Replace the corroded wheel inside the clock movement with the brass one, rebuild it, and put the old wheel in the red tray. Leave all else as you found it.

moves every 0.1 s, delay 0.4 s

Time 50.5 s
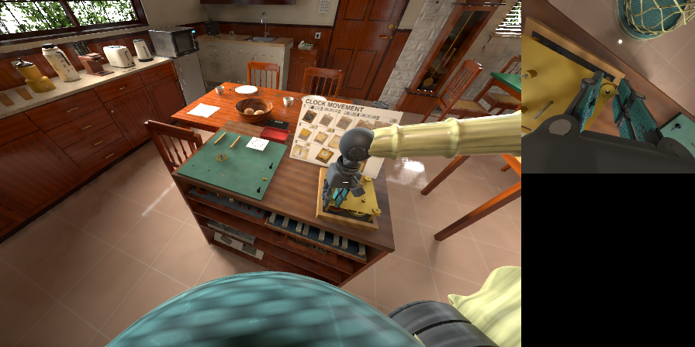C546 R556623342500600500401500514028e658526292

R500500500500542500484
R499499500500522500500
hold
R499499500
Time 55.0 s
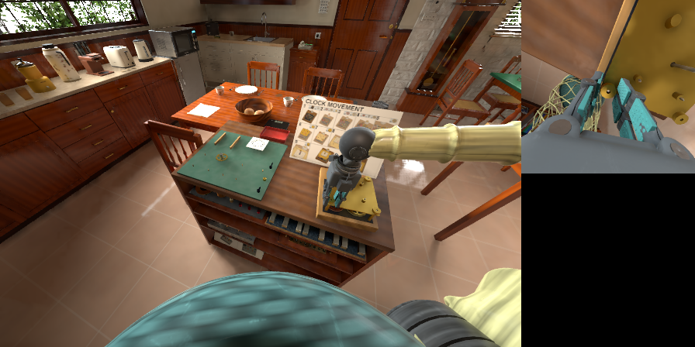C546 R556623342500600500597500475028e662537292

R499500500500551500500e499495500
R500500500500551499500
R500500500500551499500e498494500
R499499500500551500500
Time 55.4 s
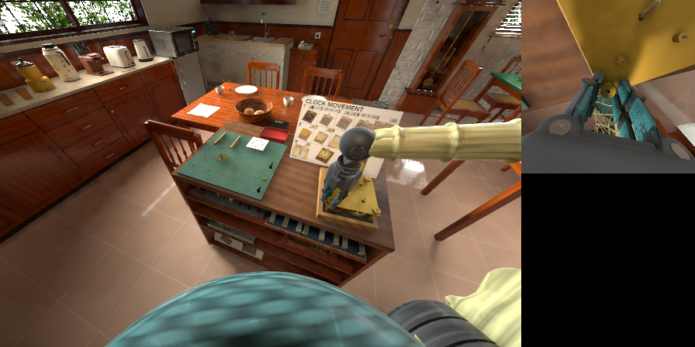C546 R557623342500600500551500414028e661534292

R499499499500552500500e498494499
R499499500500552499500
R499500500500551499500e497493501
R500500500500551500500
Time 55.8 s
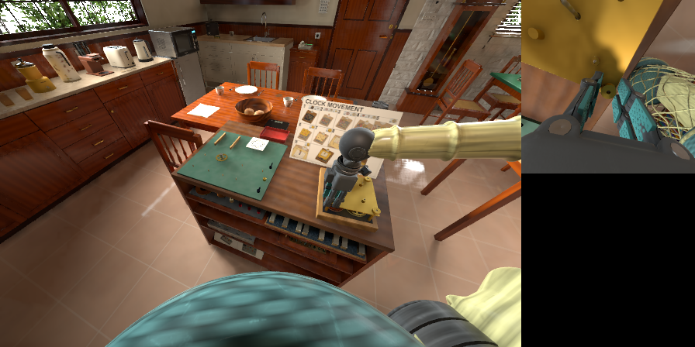C546 R557623342500600500476500403028e661532292

R500500499500552500500
R500499500500551500500e496491499
R499499500500551499500e497493500
R499500500500552499500
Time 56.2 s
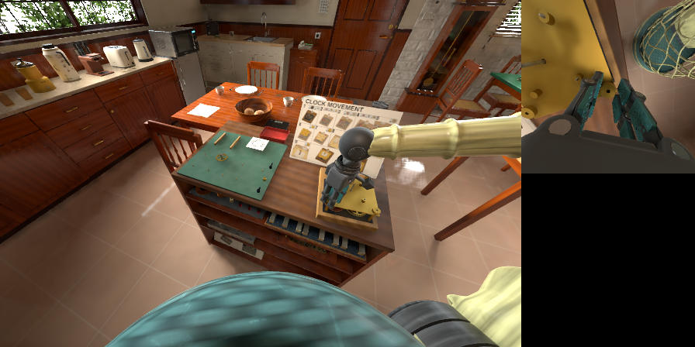C546 R556623342501600500415501448028e659528292

R500500500500552500500e495490500
R499499500500552500500e497492499
R499499499500551500500
R500500499500541500484e494491499
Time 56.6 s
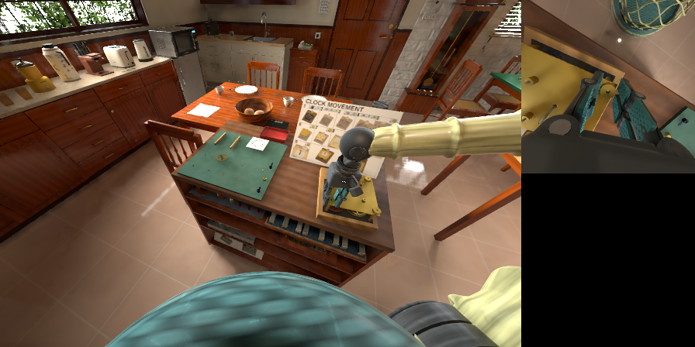C546 R557623342500600500403500523028e658525291

R499500500500521500500
R500500500
hold
hold
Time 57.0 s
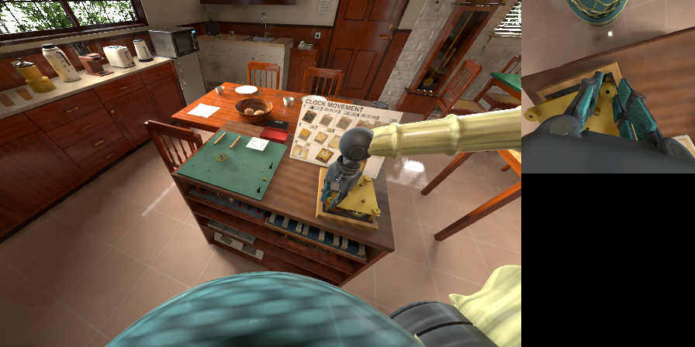C546 R556623342500600500448500585028e656520291

hold
hold
R500500500500479500500e502506501
R500500500500457500500e505511501
R500500500500449500500
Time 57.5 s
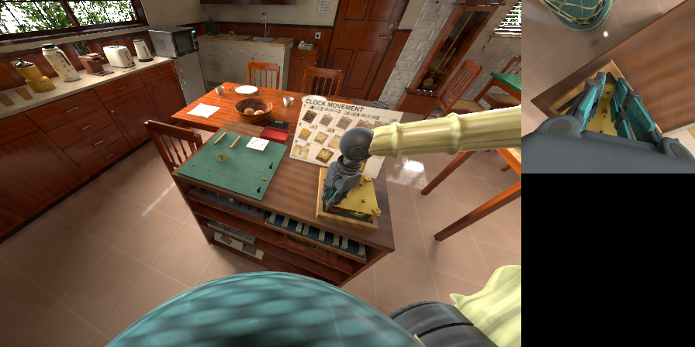C546 R557623342500600500464500593020e655519291

R499500500500448500500e506511501
R499500500500449500500
R499500500500448501500e505511500
R499500500500448501500
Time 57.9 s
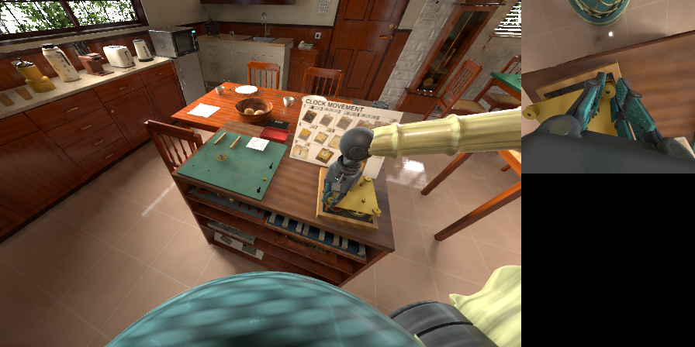C546 R557623342500600500430500571020e656521291

R500500500500449501500e504511500
R499500500500448501500
R499500500500448501500e505511500
R499500500500448501500
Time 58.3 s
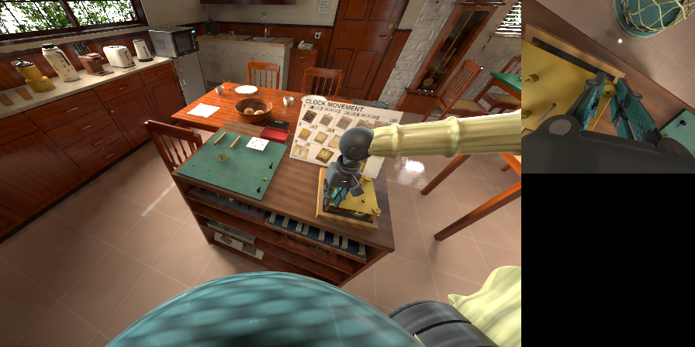C546 R557623342500600500400500501020e658525292

R499500500500449501500e505510499
R499500500500448501500
R499499500500448501500e504509499
R499499500499449501500
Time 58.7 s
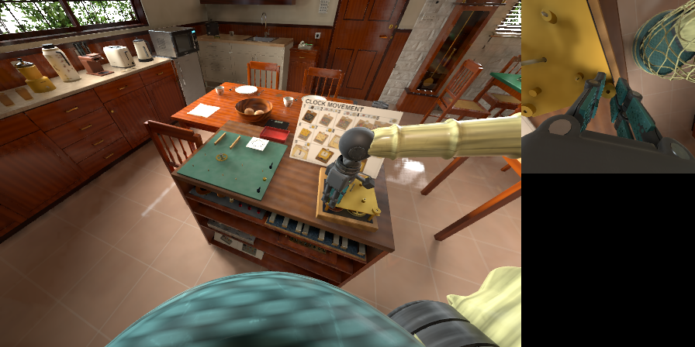C546 R556623342501600500428501430020e659529292

R499499500499449501500
R499499500500449501500e502508500
R499499500500448501500
R499499500500448501500e503508500
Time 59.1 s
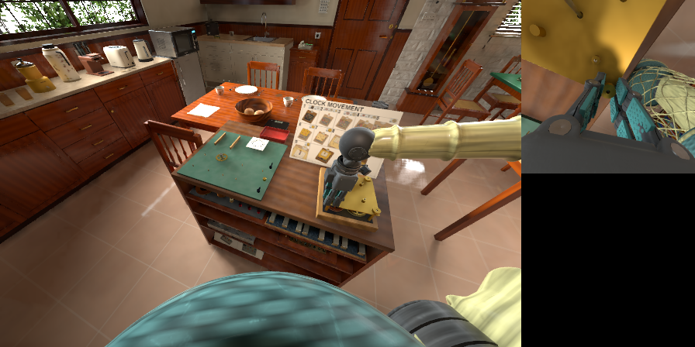C546 R556623342501600500498500400020e661532292

R499499500500449501500
R499499500500449501500
R499499500500448501500e502507499
R499499500500448501500
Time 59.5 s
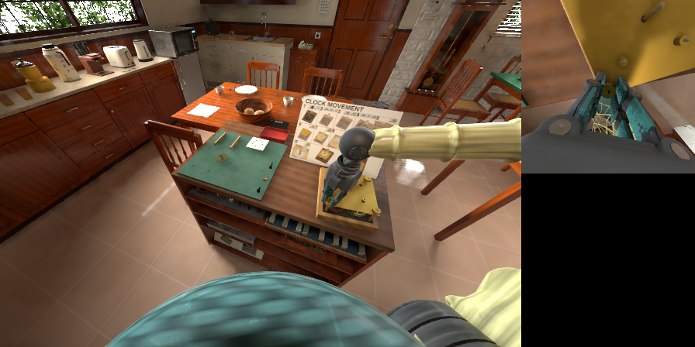C546 R556623342500600500569500428020e661534292

R499499500500449501500
R499499500500449501510e502506500
R500499500500464501508
R500500500500485500500
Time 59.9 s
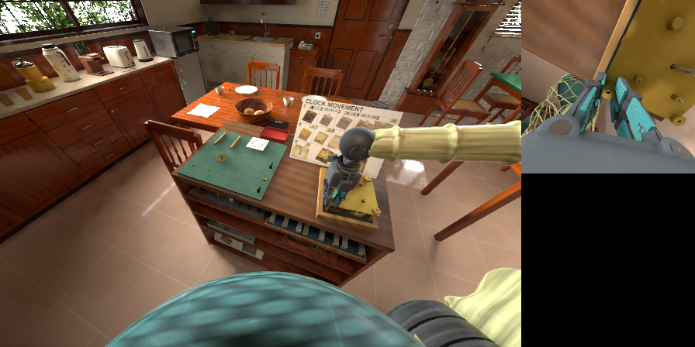C546 R557623342500600500600500497020e662537292

R500500500500512500500
R499500499500536500500
R499499499500549500500e499498499
R499500499500552499500
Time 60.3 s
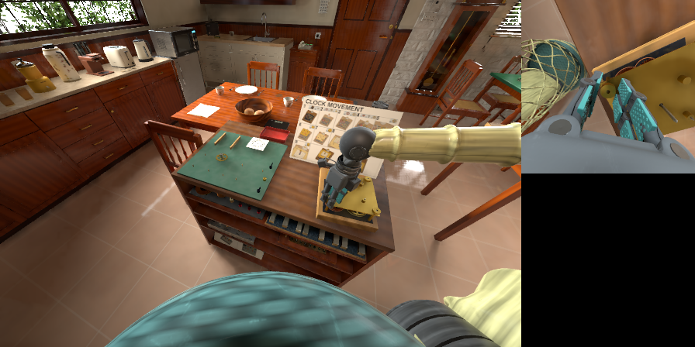C546 R557623342500600500583500555028e663539292

R500500500500551499500e499496500
R499500500500551500500
R499499500500552500500
R500499500500552499500e499495500
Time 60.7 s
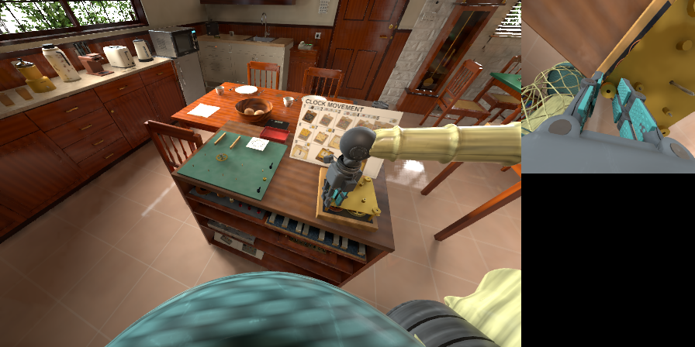C546 R556623342500600500600500504028e663538292

R500500500500552499500
R499500500500551499500
R499499500500551500500e498495500
R499500500500551500500
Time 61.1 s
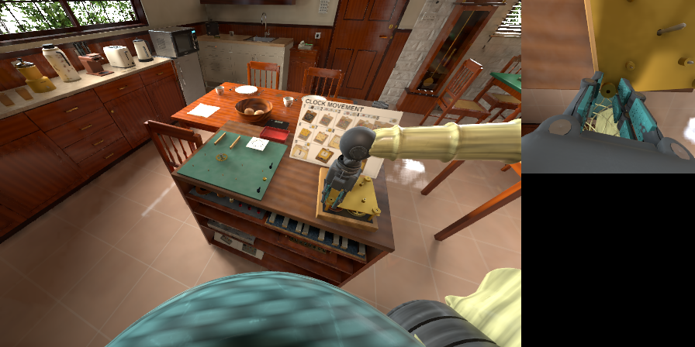C546 R556623342500600500574500432028e662535292

R500500499500552499500e498495500
R500500499500552499500
R499499500500552500500
R499499500500551500500e498493499
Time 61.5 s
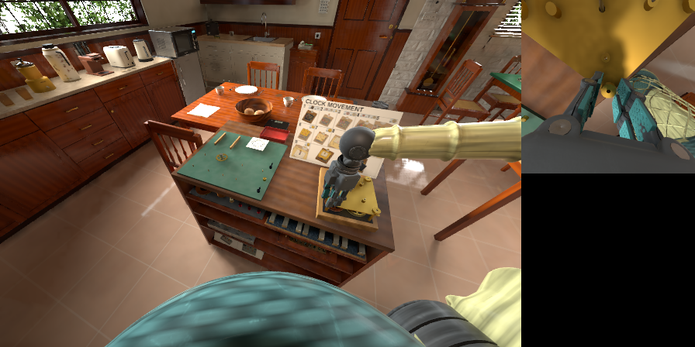C546 R557623342500600500505500400028e661533292

R499500500500551499500
R500500500500551499500e497493500
R500499500500551500500
R500499499500552500500e498493498
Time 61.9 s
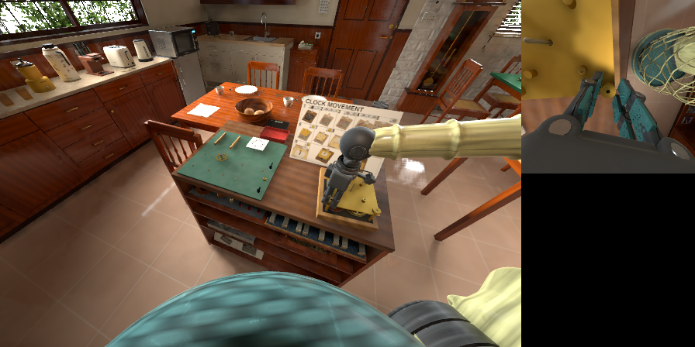C546 R556623342500600500433500426028e660530292

R499500500500552499500
R499500500500552499500e495491501
R499500500500551500500
R500500499500551500500e496491499
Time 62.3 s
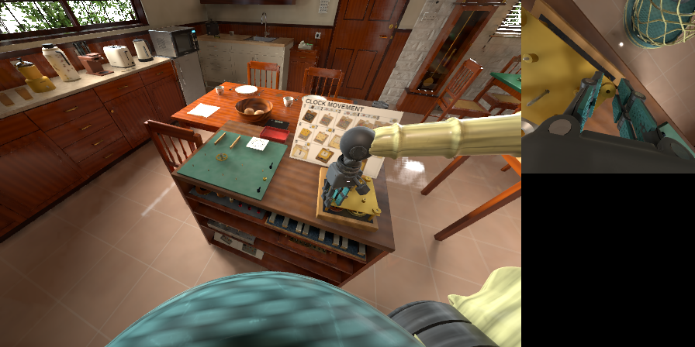C546 R557623342500600500400500494028e659527291

R500499500500551500500e495490499
R499499500500542500484
R499499500500522500500
hold
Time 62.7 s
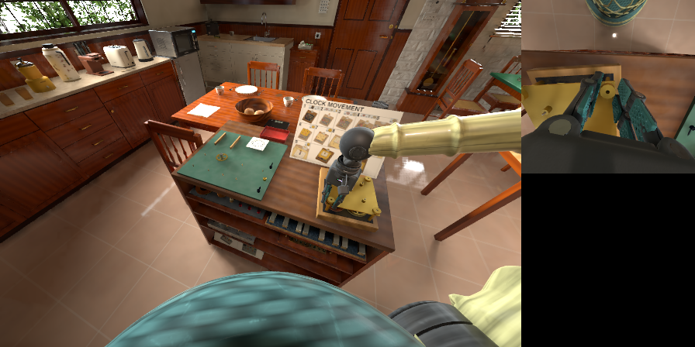C546 R556623342500600500425500566028e657523291

hold
hold
hold
R500500500500478500500e508518502
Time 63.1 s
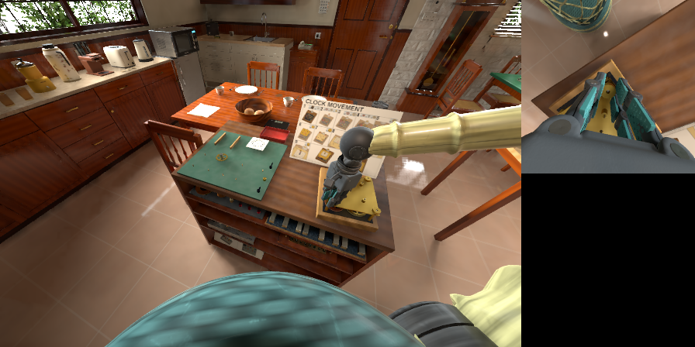C546 R556623342500600500465500594020e655519291

R500500500500456500500e514530502
R500500500500448500500e510524502
R500500500500448500500
R499500500500448501500e504510500
R499500500500448501500
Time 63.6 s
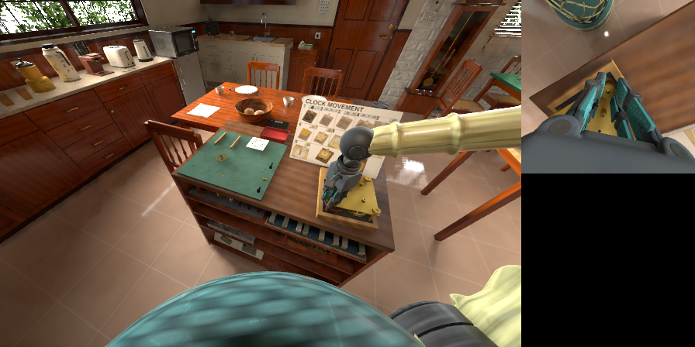C546 R557623342500600500453500588020e657521291

R500500500500448501500e504509500
R500500500500448501500
R500500500500448501500e503510500
R499500500500448501500
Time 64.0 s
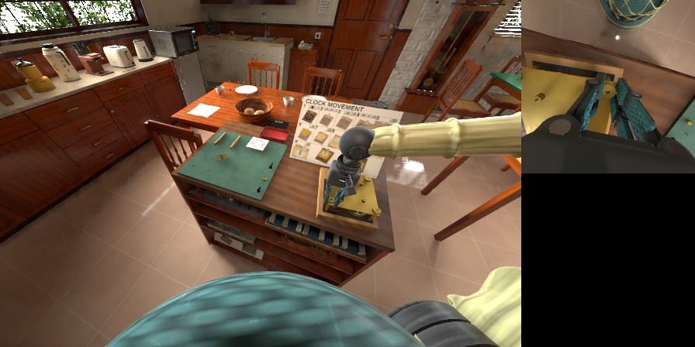C546 R557623342500600500405500530020e660529292

R499500500500448501500e503509500
R499500500500448501500
R499500500500449501500
R499500500500448501500e504508499
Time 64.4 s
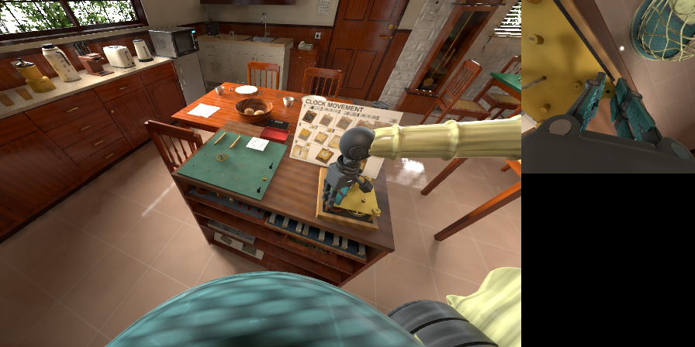C546 R557623342500600500412500453020e661532292

R499500500500448501500
R499500500500448501500
R499500500500448501500e502507500
R499500500499448500500
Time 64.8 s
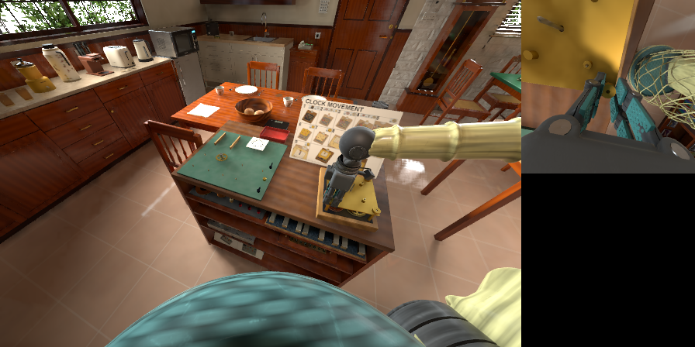C546 R556623342501600500470500405020e661534292

R499500500500448501500e502507500
R499499500500449501500
R500499500500448501500e501506499
R500499500500448500500
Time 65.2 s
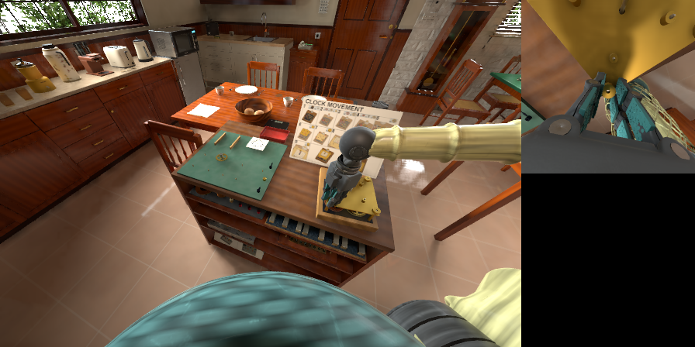C546 R557623342500600500546500411020e662537292

R499499500500448500500e502507501
R499499500500448501500
R500498500499448501500
R500498500500449500500
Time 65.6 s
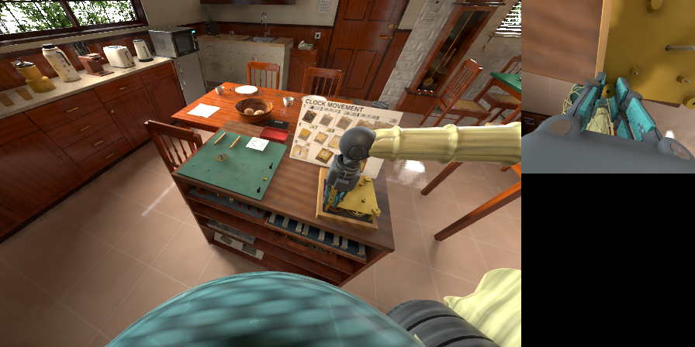C546 R557623342500600500595500470020e663539292

R500497500500449500500
R500497499500464501500e501504498
R499499500500485500500
hold
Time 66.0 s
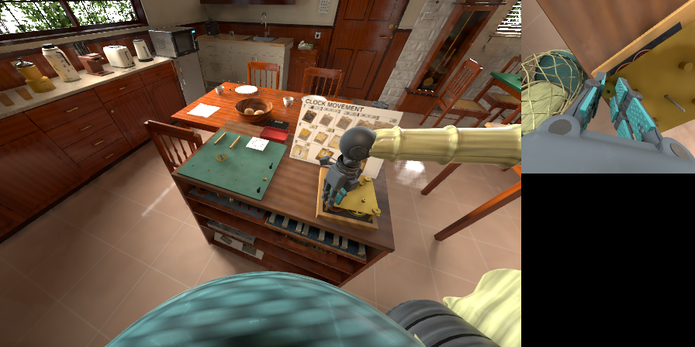C546 R556623342500600500589500547020e663541293

hold
R499489499500504500500
R498478501500510500500
R490478506500519500500e492484507
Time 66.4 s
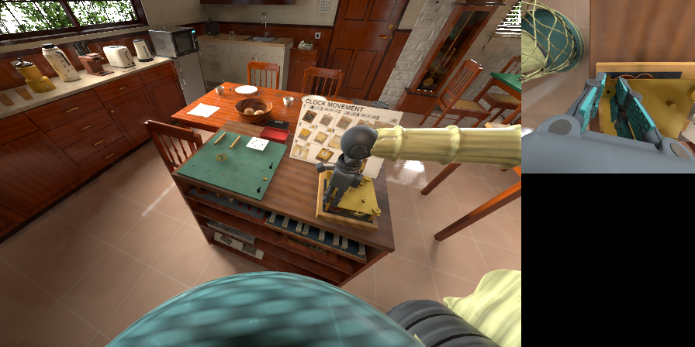C546 R556622342500600500554500584020e664541292

R479484512499527500500e482474520
R468495518499535500500e469465534
R460504523500542500500e459462543
R457509524501545500500e453465545
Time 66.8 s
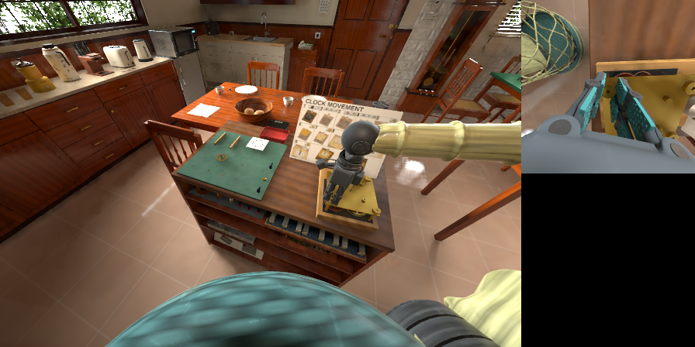C546 R556617342500600500559500580020e663539291

R456511524501546500500e451470543
R456512525501546500500e449474541
R456513526501547500500e448477539
R455512526501547501500e445480536
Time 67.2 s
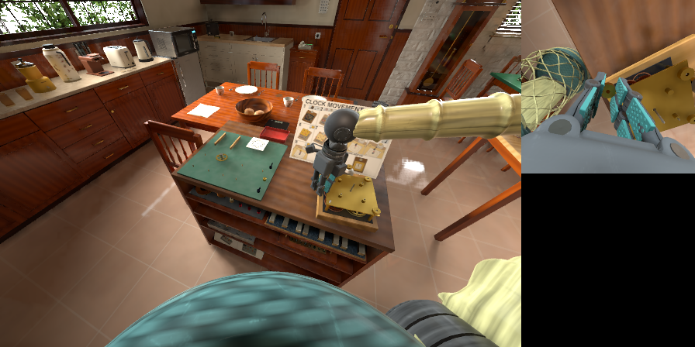C546 R544614349501600499591500541020e650525305

R454512526501547501500e444483533
R454513526501548500500e442485531
R455513526501548500500e441487528
R455513526501548500500e441489524
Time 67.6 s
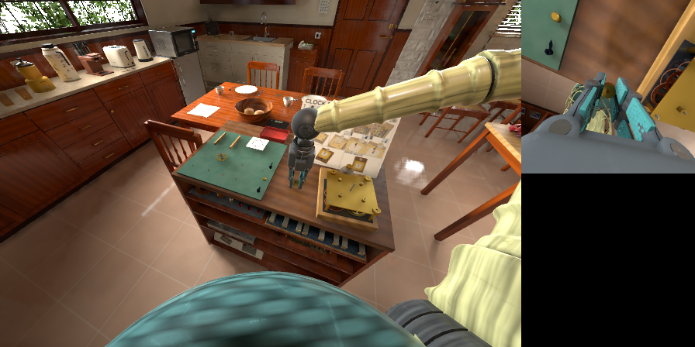C546 R524619360501600499596499472020e627512324

R457512525501546500500e442491520
R461511523501541500500e448494516
R467511519501536500500e455496512
R476515514501531501500e463498509
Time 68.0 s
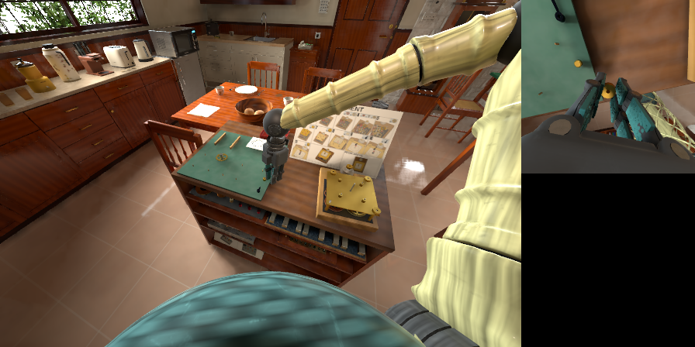C546 R504625371501600499554499416020e601506338

R484518510501526501500e470501508
R491522506501520500500e477504508
R497524503501514500500
R500518501500507500500
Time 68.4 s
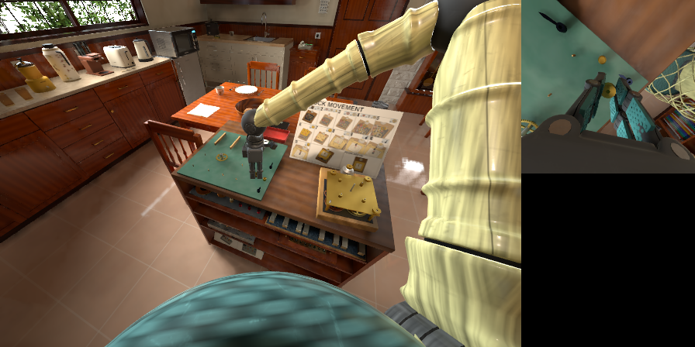C546 R487630381501600499494499400020e578503345

R501509499500502500500
R500503499
R500501499
R500501500
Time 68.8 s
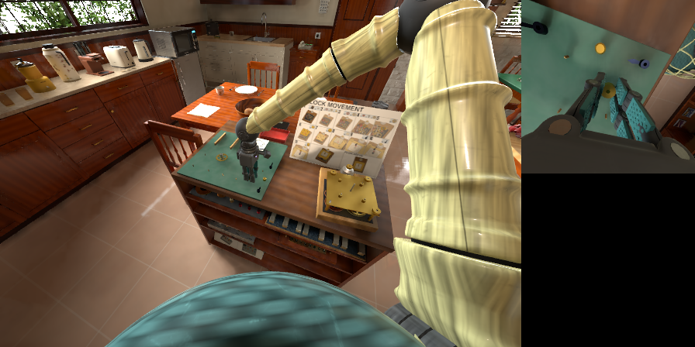C546 R482640384500600500464500407020e567504349

hold
R500501500500500500516
hold
hold
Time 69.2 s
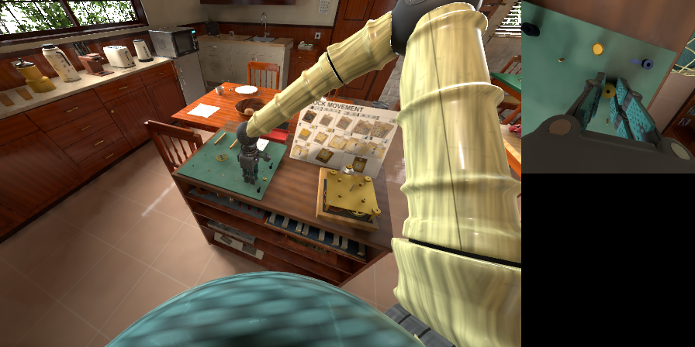C546 R482642384500600500462500407020e566505349

hold
hold
hold
R500499500
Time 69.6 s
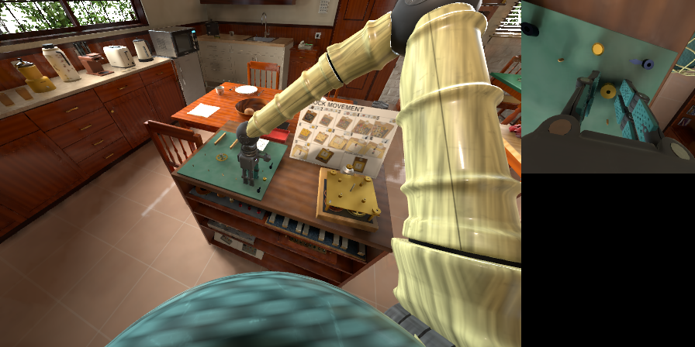C546 R482642384500600500462500408036e566505349

R500491500500502500500
R501481500500505500500
R508473499500514500500e510482485
R518472498500526500500e514476480
R533476497500535500500e517472475
R545481496500540499500e520471472
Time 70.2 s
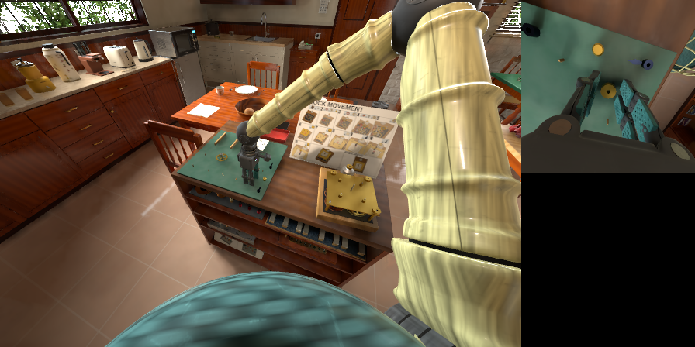C546 R482641383500600500461500408036e566504349

R550485496500543499500e520473470
R551486496500543499500e518473469
R551485496499543499500
R552485496499544499500
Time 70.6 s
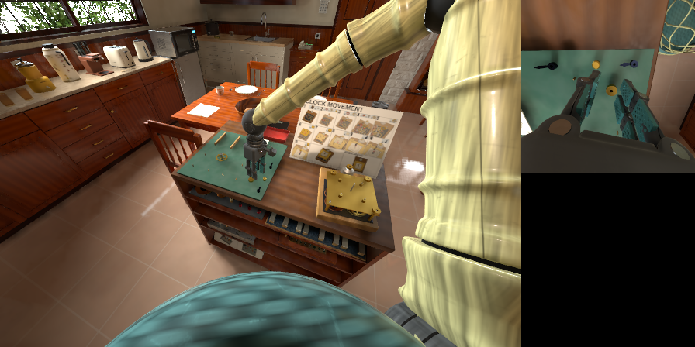C546 R491630383500600500431500427036e572494340

R552486495500544499500e511476468
R552485496500544499500e510478468
R552485496500543499500e506479469
R551485496500543499500e502480470
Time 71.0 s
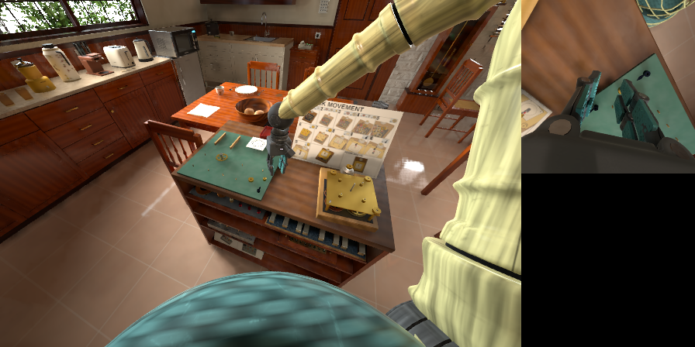C546 R513623381500600500401500483036e580482327

R551485496499544499500e500481472
R551486496499543499500e497483474
R547487497500539498500e495486478
R541489497500535498500
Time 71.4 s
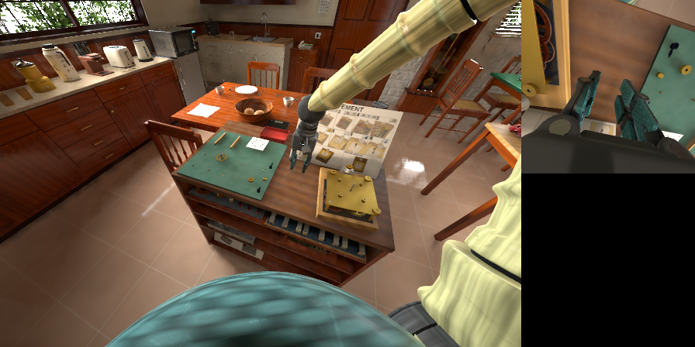C546 R535617380499600500412499548036e585473313

R533496497499529499500
R523504498499521499500
R514513499500516499500
R506519500500513499500
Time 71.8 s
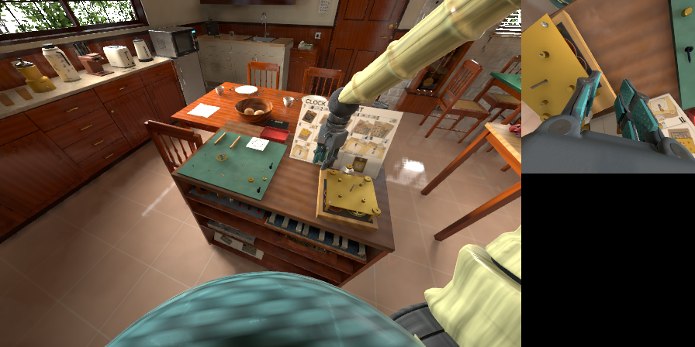C546 R557611378499600500458499591036e586466301

R502514499500508499500
R500505500
hold
hold
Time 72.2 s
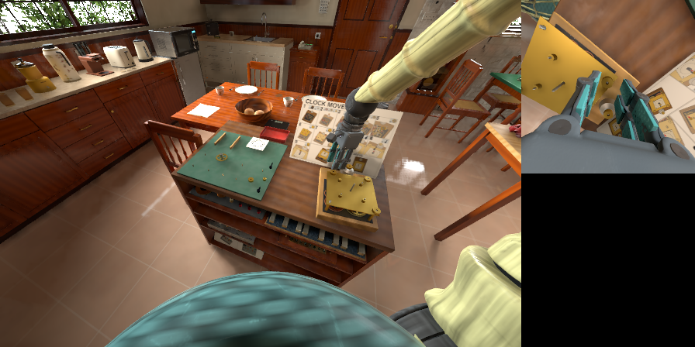C546 R568612377499600500492500600036e583464300

R500504500500523500493e482499506
R500509500500545500500e464498512
R499512501500543499500e465501514
R499513500500530499500
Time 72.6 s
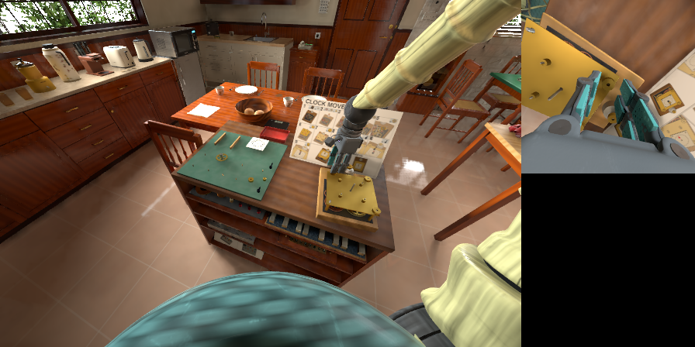C546 R569616377500600500500500600036e581465303

R501513500500516500500
R501510500
R500505500
R499501499500499500483
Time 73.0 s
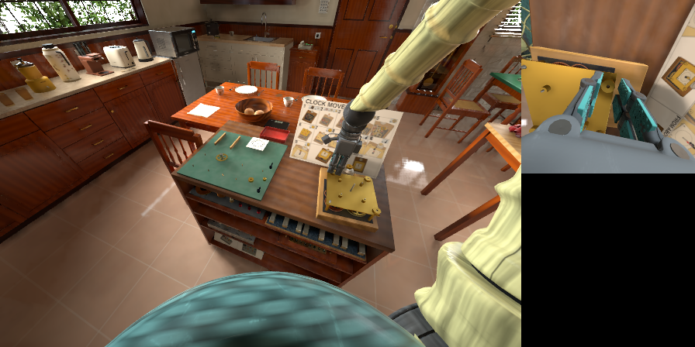C546 R569619377500600500546500589029e570465307

hold
hold
hold
hold
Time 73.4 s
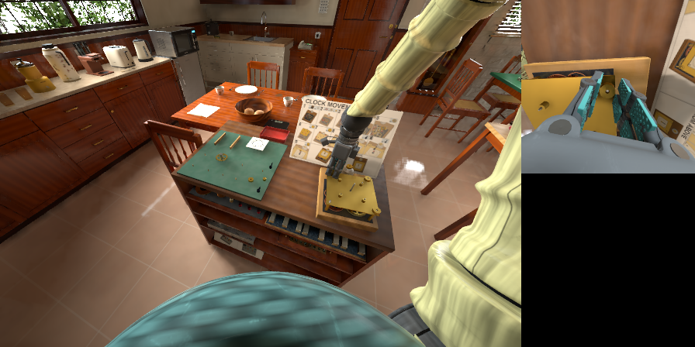C546 R569624378500600500558500581029e566466310

hold
R500499500500476500500
R500499500500451500500e537504494
R500499500501441501500
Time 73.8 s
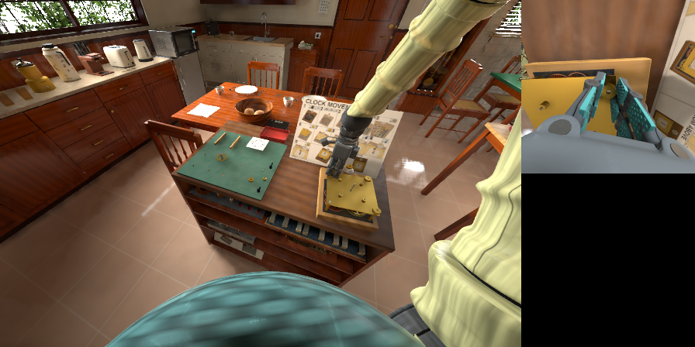C546 R569624377500600500557501582021e567466310

R500499500501440501500e552510493
R499499500500441501500
R499499500500441501500e555518492
R499499500500441502500
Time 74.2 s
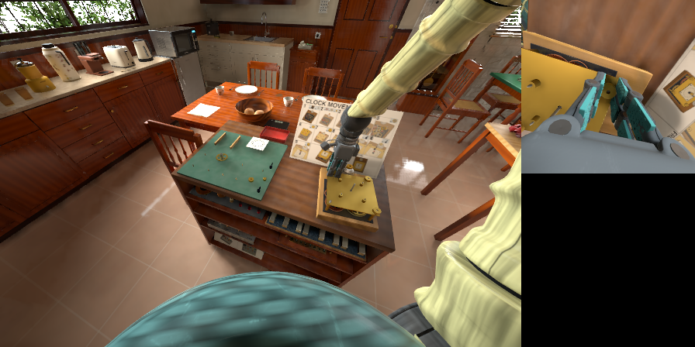C546 R569623377501600499514500599021e574467309

R499499500499441502500
R499499500499440502500e554528494
R499499500500441501500e552531494
R499499499500442502500
